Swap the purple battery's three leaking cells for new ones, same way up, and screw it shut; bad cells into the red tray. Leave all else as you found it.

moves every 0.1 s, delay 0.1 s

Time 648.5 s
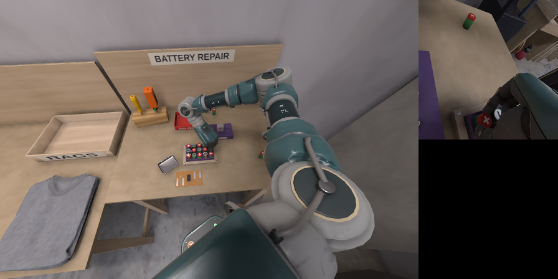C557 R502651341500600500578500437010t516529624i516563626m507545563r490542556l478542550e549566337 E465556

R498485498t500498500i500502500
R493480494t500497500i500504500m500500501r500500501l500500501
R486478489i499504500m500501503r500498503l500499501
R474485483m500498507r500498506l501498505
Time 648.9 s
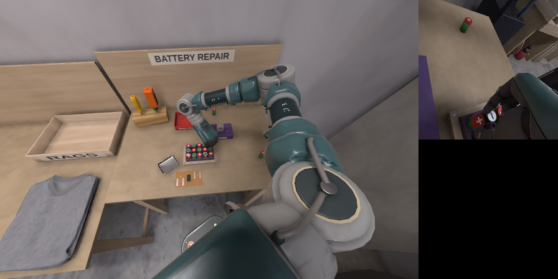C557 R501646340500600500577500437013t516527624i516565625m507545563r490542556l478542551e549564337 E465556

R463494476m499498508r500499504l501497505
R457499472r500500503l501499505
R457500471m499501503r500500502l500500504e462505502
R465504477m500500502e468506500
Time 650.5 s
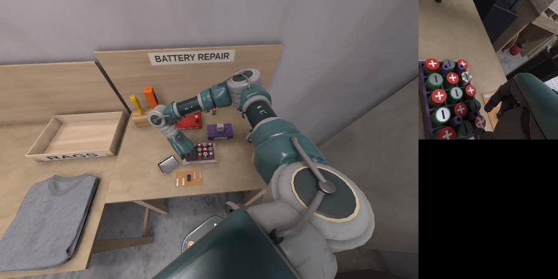C557 R477648325500600499577500437015t515526624i515568626m506543574r490540566l479539559e528568338 E465556

R499505499
R500505499
R500506499
hold
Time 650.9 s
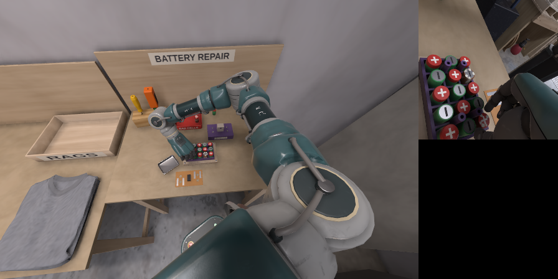C557 R476651325500600500577500437015t515526624i515568626m506543574r490540566l479539559e527570338 E465556

hold
hold
R500500499t499503500i500496500
Rt499505500i500494500
Rt500505500
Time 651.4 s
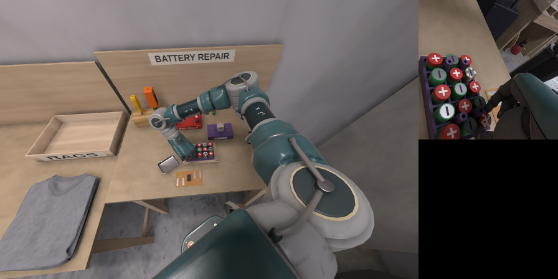C557 R476652325500600500577500437013t515527624i515566626m506543574r490540566l479539559e527570338 E465556

Rt500504500i501494500
Rt500502499i500496499
Rt501506498i501492497m500500499r500500499l500500499
Rt501512497i502488496m500500497r500500497l500500497
Rt501514496i502488496l501500497
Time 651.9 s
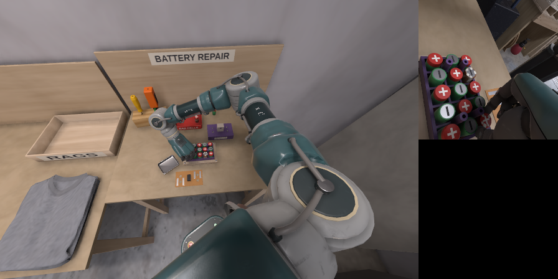C557 R477652325500600500577500437008t515529624i515562625m506544573r490540565l479539559e527570338 E465556

R499498498m500500497r500500497
R499491498i502488496m500500497r500500497l501501498
R500481498m500500497l500500498
R500468498m500500497r500500497l500500498
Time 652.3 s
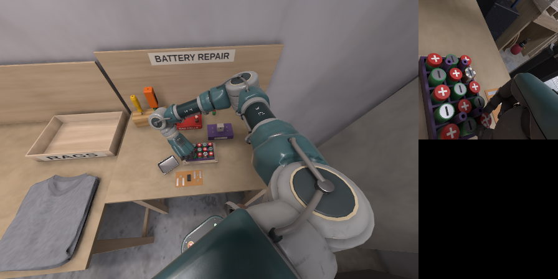C557 R476650325500600500577500437007t515530624i516562625m506544569r491540561l479540555e528569338 E465556

R500461500500499500500m500500497l500500498
R499465505500497500500m500500497r499500497l500501498
R497476513500494499500
R494488527500489499500m500500497r500501498l500501498e485483501
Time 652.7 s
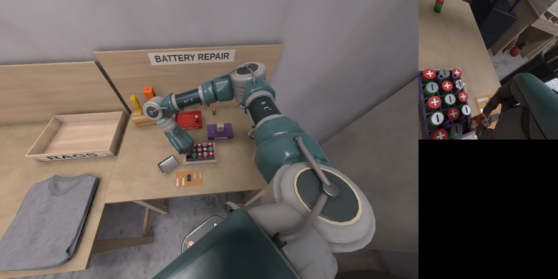C557 R476636327500600500579500439007t515530624i516562625m506544566r490540558l479540553e529562339 E465556

R492496540500483500500e478480500
R490499552500478500500e473480498
R490499559501475500500m500501499r499501499l500501499e470485497
R489499562501474500500
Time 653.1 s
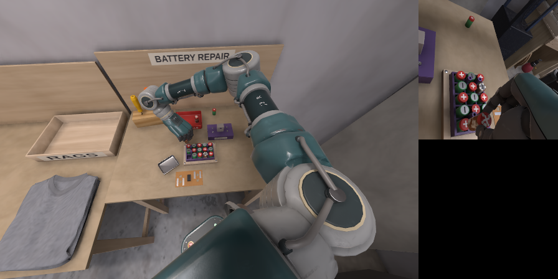C557 R473635342500600499590500457007t515530624i516562625m506544563r490541557l478541551e522556339 E465556

R489500562501474501500
R490504558501475500500r500502499
R492510550501478500500
R493520537501483500500
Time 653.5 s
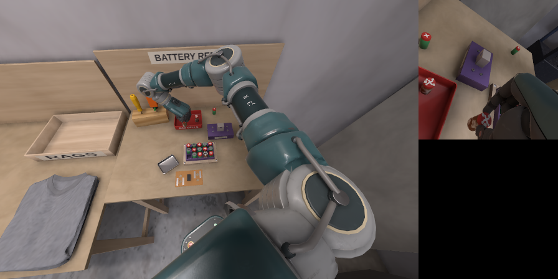C557 R469634368500600499600500492008t515530624i516562625m506545563r490542556l478542551e511554336 E465556

R495529525502488500500
R498535512
R499533503501498501500
R500526499
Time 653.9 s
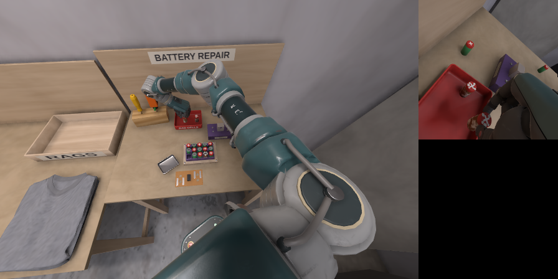C557 R467644380501600500600499509008t515530624i516562625m506545563r490543556l478542550e503562333 E465556

R500516498
hold
hold
R500499498
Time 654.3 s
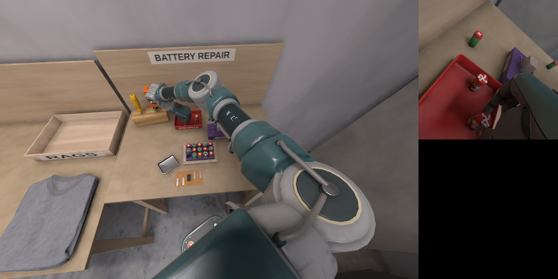C557 R467652380500600500600500510008t515531624i516562625m506545563r490543556l478542550e501567332 E465556

hold
Rt502512496
hold
hold
R500500497
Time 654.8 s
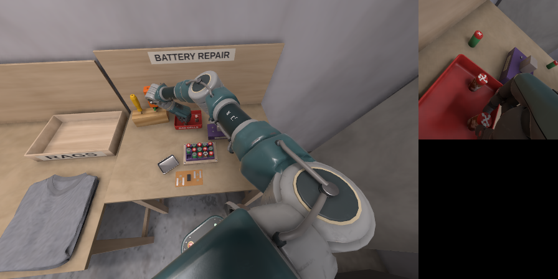C557 R467652380500600500600500510008t516530624i516562625m506545563r490543556l478542550e501567331 E465556

hold
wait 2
R501498498t501509498i501491498
R501497498t500503499i500497499
Rt500499500i500501500
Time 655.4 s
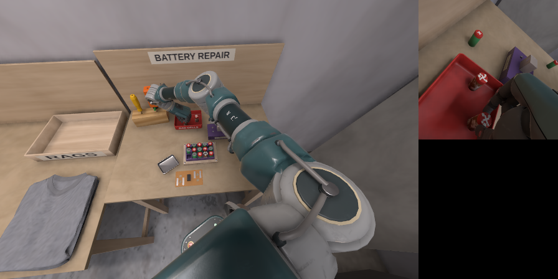C557 R467652380500600500600500510008t516530624i516562626m506545563r490543556l478542550e501567332 E465556

R500497498t500498500i500501500
R501490499t500498500i500502500
R503482500500498500500t500498500i500502500
R511480504500494500500t500494500i500507500m500500502r500499502l500499501
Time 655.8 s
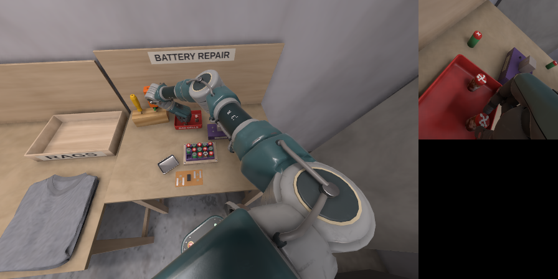C557 R467651380500600500600500510011t516528624i516564626m506545563r490543556l478542550e502566332 E465556

R522484509500489500500t500489500i500512500m500499505r500498504l500499503
R538490519501482500500m500500506r500497505l501498506
R550496526501475500500m500500506r500499506l501499504
R558499530500471500500m500500506
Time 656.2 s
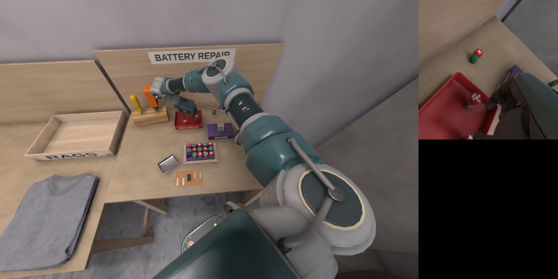C557 R479644386500600500596500530027t515518624i515576626m506544568r490541560l478540555e520557338 E465556

R559499531500469500500m500499505r500501503l500500502
R555499529501471500500r500500502
R548500525501475499500r500500502
R534504517501482499500l500500502
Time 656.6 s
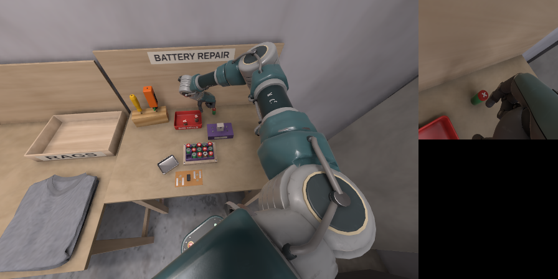C557 R501644399500600500575501566028t515517624i515577626m506544574r490541564l478540557e542552339 E465556

R521507510501488500500r500499501
R509506504r500499501
Rl501499501
hold
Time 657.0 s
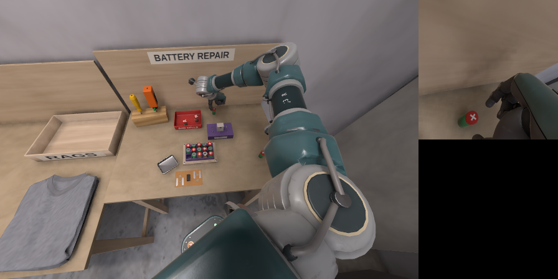C557 R509647403500600500564500577028t515517624i515577626m506543574r490540566l478540559e547553338 E465556

hold
R499505501500500500500
R498512503e493515501
R497516504e491518501
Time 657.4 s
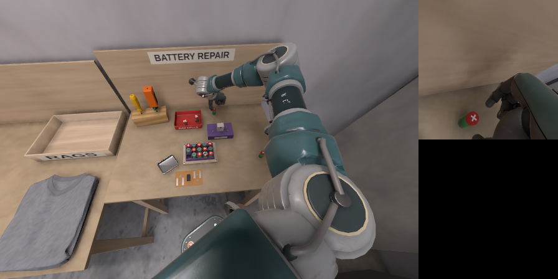C557 R509648404500600500564500577028t515517624i515577626m506543574r490540566l479539560e546555338 E465556

R497514504
R498508502
hold
hold
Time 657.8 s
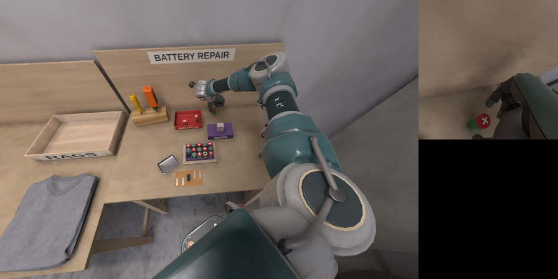C557 R508653405500600500564500577028t515517624i515577626m506543574r490540566l479539560e544558338 E465556

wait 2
Rt500502501i500497500
Rt500504501i500495500
Rt500505500i500495500
Rt499505500i499495500
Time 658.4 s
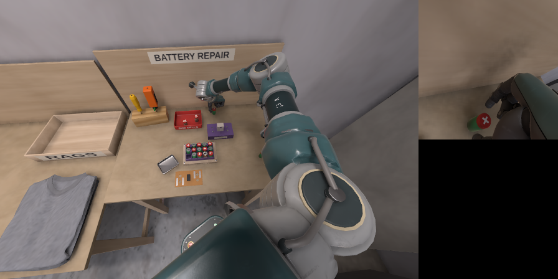C557 R508653406500600500564500577024t516519625i516573626m506543574r490540566l479539560e544558338 E465556

Rt499505500i499495500
Ri500494500
Rt500504500i500494500
Rt500505500i500494500
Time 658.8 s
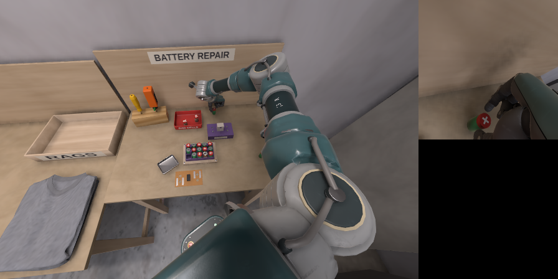C557 R508653406500600500564500577016t515524625i515567626m506543574r490540566l479539560e544558338 E465556

Rt500505500i500494500
Rt500505500i501494500
Rt500501500i500497500
Rt501506498i501494498r500500499l500500499
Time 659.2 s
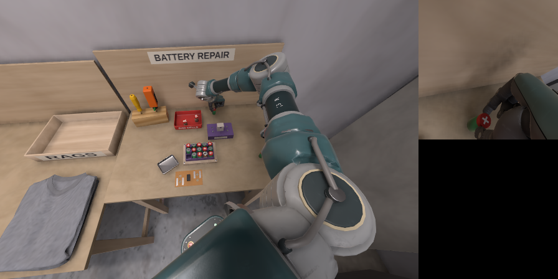C557 R508653406500600500564500577010t515528625i515562626m506543574r490540566l479539560e544558338 E465556

Rt501511497i502489496m500500497r500500497l500500498
Rt501514496i502487495l501500497
R499497498m500500497r500500497
R498490495500501500500t502514496i502487496m500500497r500500497l501501497
